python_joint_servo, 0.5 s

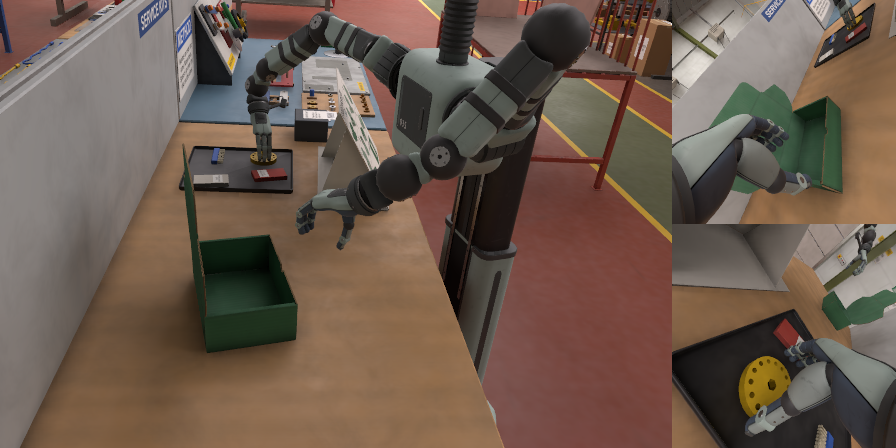R joints 126 69 -4 67 17 -69 -156, 331 -532 32, 1 3 -100, 9 100 3, 81, tips 13 -13 102, 18 90 103, 4 92 104, -10 92 101. L joints 170 38 -26 127 -22 -20 -79, 410 269 220, 12 -16 -98, -63 75 -20, 53, tips 12 -6 105, 17 -72 105, 3 -72 105, -10 -73 102. Torso joints 785. Base. Camera 714 1106 747, -31 -81 -49, -94 32 7
right.servo_j([2.193, 1.199, -0.073, 1.170, 0.299, -1.205, -2.730])
right.gripper.move(0.081)
right.move_thumb(0.013, -0.013, 0.102)
right.move_index(0.018, 0.090, 0.103)
right.move_middle(0.004, 0.092, 0.104)
right.move_ring(-0.010, 0.092, 0.101)
left.servo_j([2.965, 0.667, -0.461, 2.220, -0.391, -0.356, -1.379])
left.gripper.move(0.053)
left.move_thumb(0.012, -0.006, 0.105)
left.move_index(0.017, -0.072, 0.105)
left.move_middle(0.003, -0.072, 0.105)
left.move_ring(-0.010, -0.073, 0.102)
torso.move(0.785)
base.move(0.000, 0.000, 0.000)

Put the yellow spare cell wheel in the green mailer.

right.servo_j([2.074, 1.211, 0.021, 1.134, 0.276, -1.197, -2.728])
right.move_thumb(0.013, -0.011, 0.102)
right.move_index(0.018, 0.090, 0.105)
right.move_middle(0.004, 0.090, 0.104)
left.move_thumb(0.013, -0.006, 0.104)
left.move_index(0.018, -0.071, 0.105)
left.move_middle(0.004, -0.072, 0.105)
